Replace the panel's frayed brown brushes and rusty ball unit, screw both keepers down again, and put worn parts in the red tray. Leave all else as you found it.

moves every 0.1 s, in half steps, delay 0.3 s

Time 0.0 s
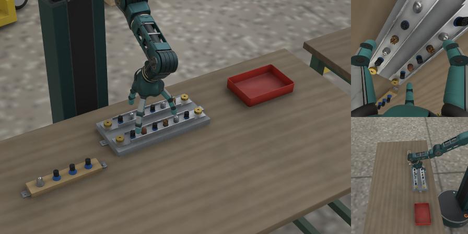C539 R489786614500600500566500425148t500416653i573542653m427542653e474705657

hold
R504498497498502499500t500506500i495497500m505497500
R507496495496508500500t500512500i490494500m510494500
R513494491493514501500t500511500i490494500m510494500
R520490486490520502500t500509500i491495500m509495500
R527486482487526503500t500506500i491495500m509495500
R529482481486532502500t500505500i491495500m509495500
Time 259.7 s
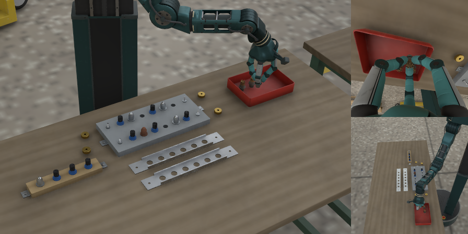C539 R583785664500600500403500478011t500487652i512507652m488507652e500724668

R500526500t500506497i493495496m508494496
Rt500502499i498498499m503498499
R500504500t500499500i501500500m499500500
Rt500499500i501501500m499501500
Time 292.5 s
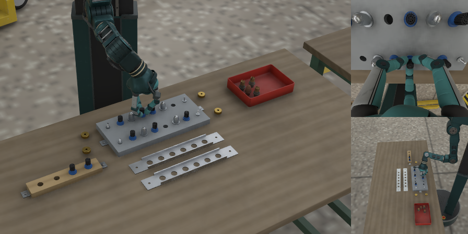C539 R484794627501600500400501498012t500488653i513508652m487507653e445739689

Rt500497499i503502499m498501499
Rt500494500i505503500m496502500
Ri503502501
Rt500496500i501501501
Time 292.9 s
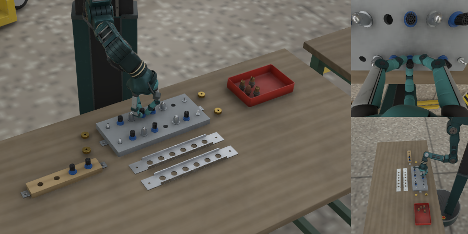C539 R484794627501600500400501497016t500485653i515508652m486508653e445739689

hold
hold
hold
R500484500
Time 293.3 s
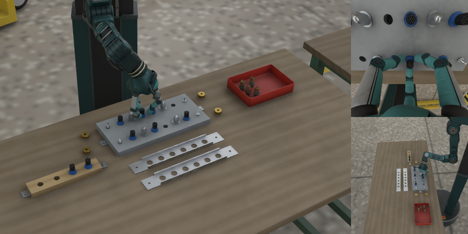C539 R484794627501600500400501497025t500479653i518511652m482510653e445739689

R498466499t500499500i501500500
R495456493500504500500
R488458483500510500500
R472470459502518501500
R455482435502526501500
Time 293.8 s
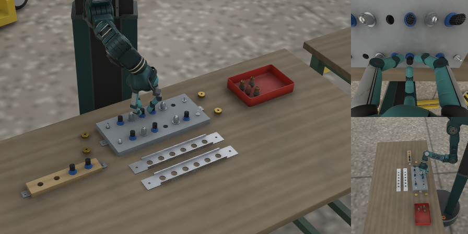C539 R484789627501600500400501498026t500478653i518511652m482510653e445739689

R445494422500532500500
R441498417499536502500
R441500417499536502500
R442500419499538502500
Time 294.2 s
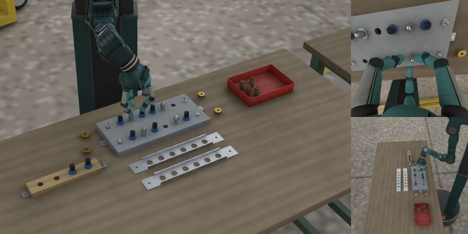C539 R478784620501600501400500510026t500478653i519511652m482510653e448740684

R445500422499538502500
R446500423499538502500
R446500423499538502500
R446500423500538500500
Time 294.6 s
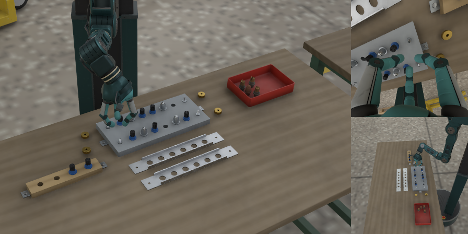C539 R465784600501600500408500539027t500478653i519511652m482510653e450741673

R445500422500538500500
R443500421499536502500
R440500418499536502500
R441500417499534502500
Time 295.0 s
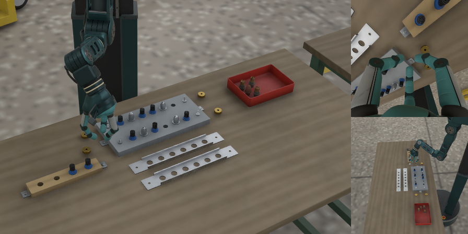C539 R453784584501600501422500563027t500478653i519511652m482510653e448740660

R450500426499530502500
R458500440499522502500
R472504462499514502500
R484508479
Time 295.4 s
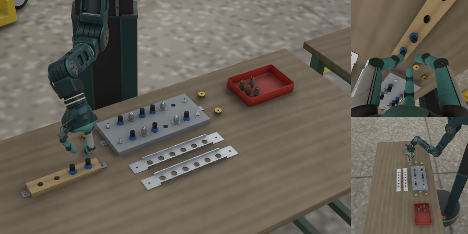C539 R441784567500600501441500580027t500478653i519511652m482510653e444736646

R493508492
hold
hold
R502500501
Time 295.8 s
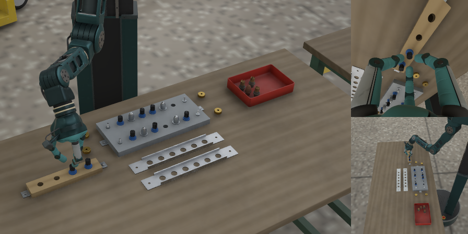C539 R436785559500600501448499585027t500478653i519511652m482510653e442732638

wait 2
R502512501
R502524501
R500534503
R500534500
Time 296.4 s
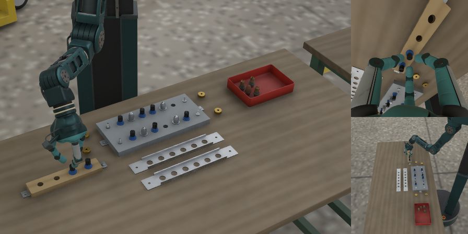C539 R436785559500600500448500585027t500478653i519511652m482510653e442732638

R498528499
R498518499
hold
R502504501500502500500
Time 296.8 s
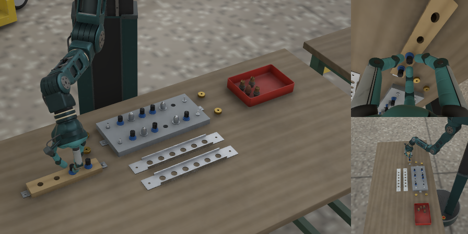C539 R436792560500600501448499585027t500478653i519511652m482510653e442733639

hold
R500500500t500505500i496498500m505497500
hold
Rt500505500i496497500m505497500
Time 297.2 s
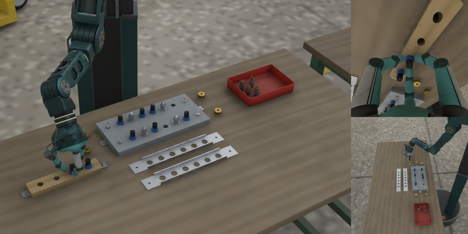C539 R436794559500600500448500585027t500478653i519511652m482510653e442732639

R500500500t500505500i495497500m505497500
Rt500505500m505497500
Rt500505500i495497500m502499500
Rt500502499i497498499m504498498
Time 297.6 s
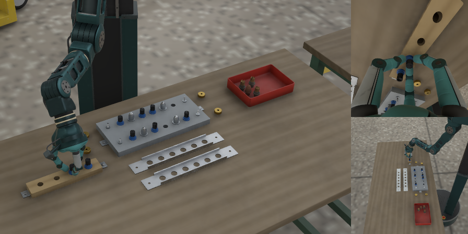C539 R436794559500600500448500586018t500483653i515509653m486508653e442732639

Rt500505497i493496496m508495495
Rt500508496i490494494m512493493
Rt500507497i492495495m509495495
hold
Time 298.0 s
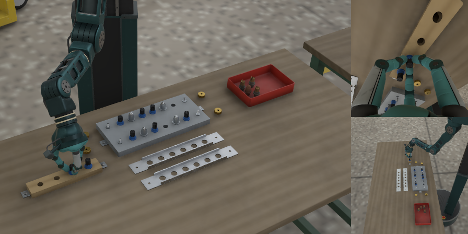C539 R436794559500600500448500586013t500485654i513508654m488507654e442732639

Rt500506497
hold
hold
R500492500
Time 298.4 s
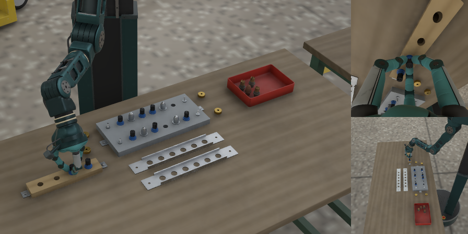C539 R436794559500600500448500586011t500486653i512507653m489507653e442732639

R500482500
R500468500500498500500
R503454503500494500500
R514448511500488500500
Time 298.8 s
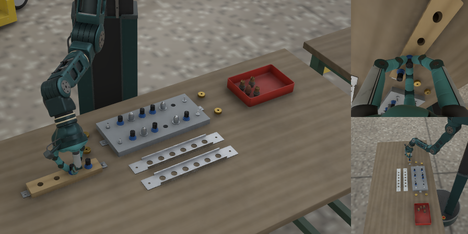C539 R436794559500600500448500586011t500486653i512507652m489507653e442733639

R530452524500484500500
R551470542500478500500
R568486555501472498500t500508496i491495495m510494494
R579496564501468498500i490494494m511493494
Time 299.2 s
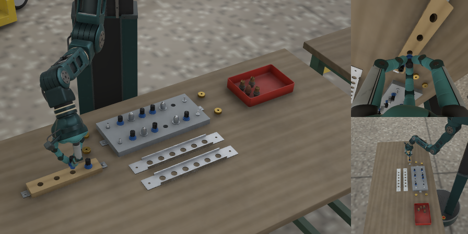C539 R437785560500600500445500583011t500486653i512507652m489507653e442733639

R581500565500466500500t500509496i489494494
R581502565500464500500
R579500564501464498500
R578500563501464498500
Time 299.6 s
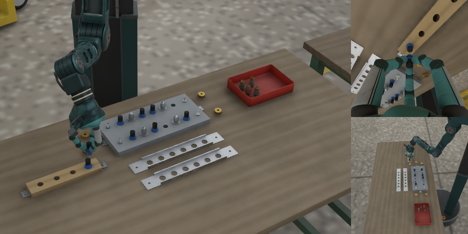C539 R448781569500600500432500573011t500486652i512507652m489506653e446736648

R578500563501462498500
R578500566501462498500
R578500566501464498500t500508496i491494495m510494494
R581500565501464498500t500509496i489494494m511493494
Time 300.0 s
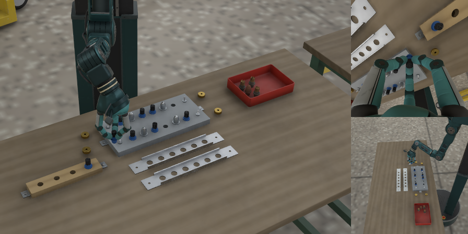C539 R465781583500600500416500554011t500486652i512507652m489506653e450739658

R581500565501464498500t500507496i491495495m510494494
R581500565500466500500t500508496i490494494m511493494
R576502565500470500500t500509496
R565510553501476498500
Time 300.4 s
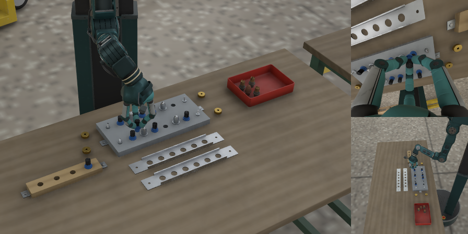C539 R483781598500600500403500526011t500486652i512507652m489506653e452740665

R550520540501482498500
R530526524501488498500
R512526510501494498500t500506497i493495496m508495496
R502518501501498498500
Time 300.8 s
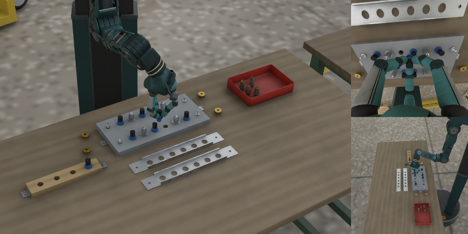C539 R499782611499600499400499504011t500486652i512507652m489506653e453740669

hold
hold
hold
R500502500
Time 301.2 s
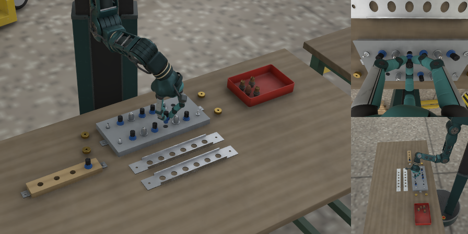C539 R503787615500600500400500498011t500486652i512507652m489507653e452740670

R500506500
R500510500
R499512502
R499512502
R500512500
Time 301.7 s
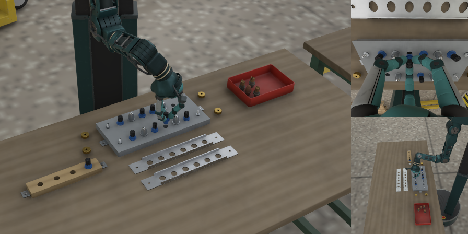C539 R503787615500600500400500498011t500486652i512507652m489507653e452741670

R500510500
R500510500
R500512500
R500512500
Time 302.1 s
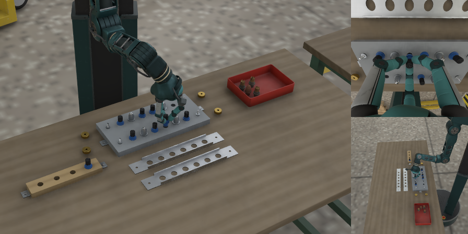C539 R503790615500600500400500498011t500486652i512507652m489507653e452741671

R500510500
R500510500
R500508500t500503499i496498498m504497498
R500506500t500499500i499500500m501500500
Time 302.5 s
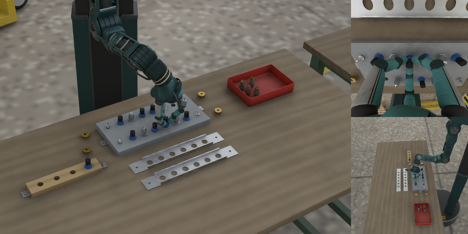C539 R503792615500600500400500498011t500486652i512507652m489507653e452741671

R500502500i501500500m499500500
Rt500499500i501501500m499501500
Rt500498500i502501500m498501500
Rt500497500i502501500m498501500
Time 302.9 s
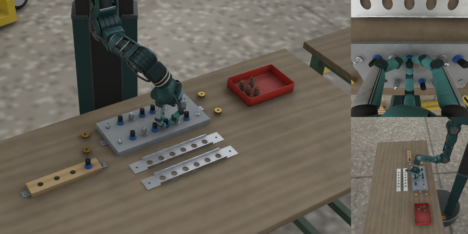C539 R503794615500600500400500498012t500485653i513507652m488507653e452741671

Rt500495500i504502500m494503500
Rt500497500m495503500
Rm497502499
hold
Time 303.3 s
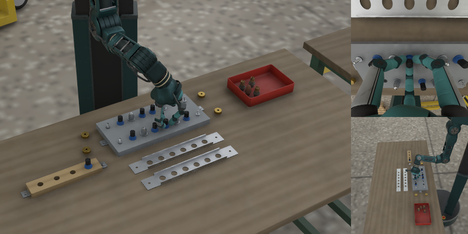C539 R503794615500600500400500498017t500482653i515509653m486508653e452741671

hold
hold
R500484500
R498468499t500499500i501501500m499501500
R494458495500504500500
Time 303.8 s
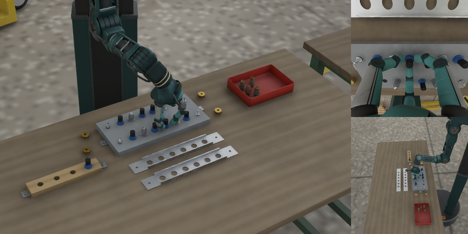C539 R503794615500600500400500498025t500479653i518510653m482510652e452741671

R484458487500510500500
R466468469500518500500
R448482453502526501500
R436492443502532501500
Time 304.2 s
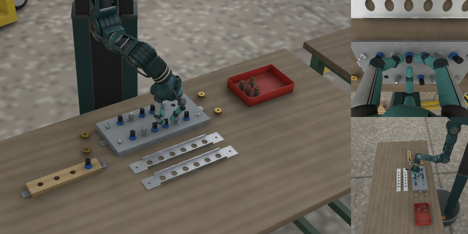C539 R503788614500600500400500499026t500479653i519511653m482511652e452741671

R431498439500536500500
R431500442499536502500
R434500444499536502500
R436500446499538502500
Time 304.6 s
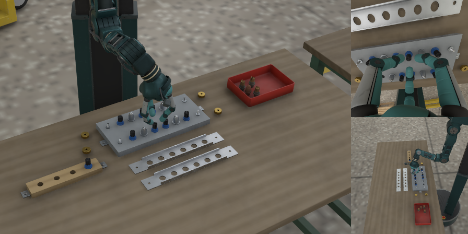C539 R493784606500600501401500516027t500479653i519511653m481511652e452740668

R438500447499538502500
R439500445499536502500
R437500444499536502500
R434500444500538500500
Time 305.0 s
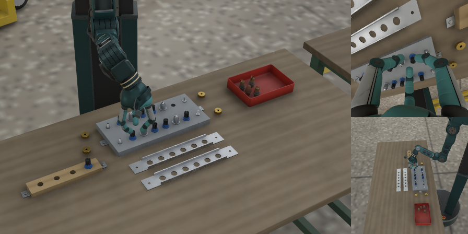C539 R481784595501600500408500539027t500479653i519511653m481511652e452740664

R434500444500538500500
R433500440499536502500
R431500439499534502500
R437500444499530502500
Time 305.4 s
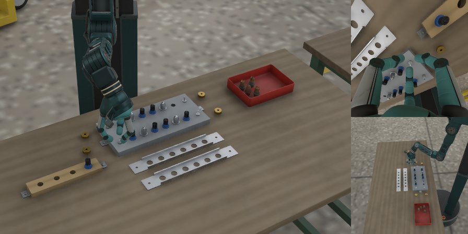C539 R465784582501600501424500565027t500479653i519511653m481511652e450739658

R448502456499524502500
R466506472499514502500
R481508485500506500500
R494506495
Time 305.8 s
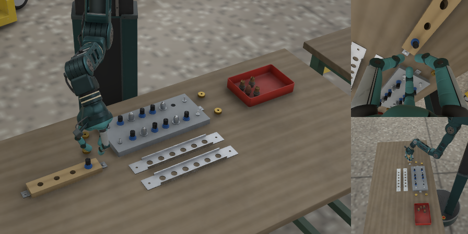C539 R452784570501600500442500582027t500479653i519511653m481511652e447737649

R500502497
hold
hold
R499512502
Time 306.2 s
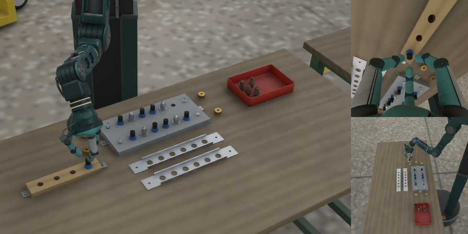C539 R446785566501600500448500585027t500479653i519511653m481511652e446736645

R499526502
R500534503
R500534500
R500528500
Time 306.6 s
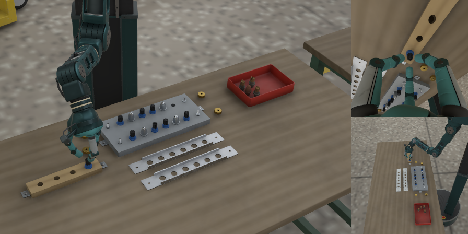C539 R446786566500600500448500585027t500479653i519511653m481511652e446736646

R500518500
R500510500
hold
hold
